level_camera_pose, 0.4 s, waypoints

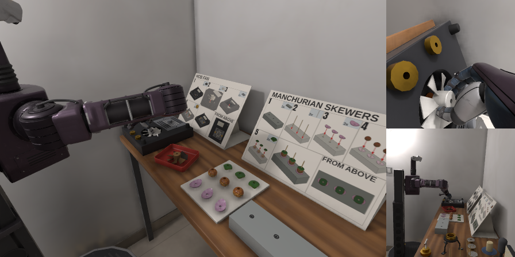R -230 432 882, 38 89 26, -56 0 83, 24, tips 14 20 105, 20 57 106, 6 57 105, -9 36 47, -18 35 43. Base. Camera 491, -2 44 90, 100 5 0
R443608470538589526444500583024t500500500i500500500m500500500r500500500l500500500 B500500500

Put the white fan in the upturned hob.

R443613470538589526444500583009t503527491i499486495m499488495l501499501
